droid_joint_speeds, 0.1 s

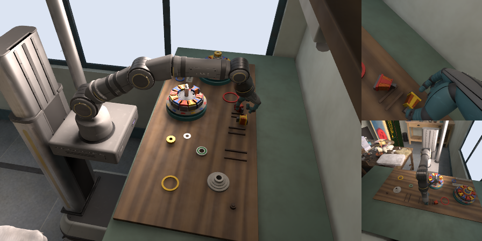R joints -5 51 1 39 9 68 1, 642 99 83, -28 14 -95, 96 12 -26, 25, tips 13 13 104, 13 65 105, 6 36 62. Torso joints 446. Base. Camera 545 -699 765, -13 71 -69, 98 18 0

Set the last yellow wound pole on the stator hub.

[0.00, 0.00, -0.01, -0.01, 0.00, 0.02, 0.04, 0.69, 0.000, 0.000, 0.000, 0.000, 0.000, 0.000, 0.000, 0.000, 0.000, 0.000, 0.000, 0.000, 0.00]
